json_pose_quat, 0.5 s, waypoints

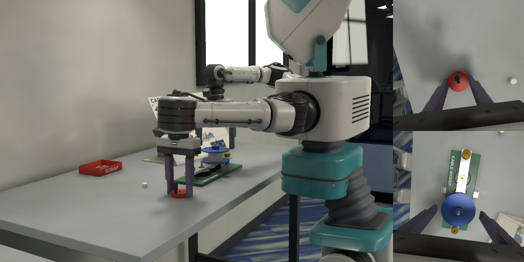R 448 -20 106, 1 0 -100, 100 9 1, 122. L 382 277 15, 0 0 -100, 100 8 0, 57. Base. Camera -409 1271 394, 58 -80 -15, -81 -59 -2
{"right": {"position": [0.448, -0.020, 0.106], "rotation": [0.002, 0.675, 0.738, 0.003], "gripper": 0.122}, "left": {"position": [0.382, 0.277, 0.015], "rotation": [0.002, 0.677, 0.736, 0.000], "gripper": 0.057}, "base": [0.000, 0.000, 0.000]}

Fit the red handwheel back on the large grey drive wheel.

{"right": {"position": [0.485, -0.083, 0.137], "rotation": [0.001, 0.569, 0.822, -0.001], "gripper": 0.082}, "left": {"gripper": 0.047}}
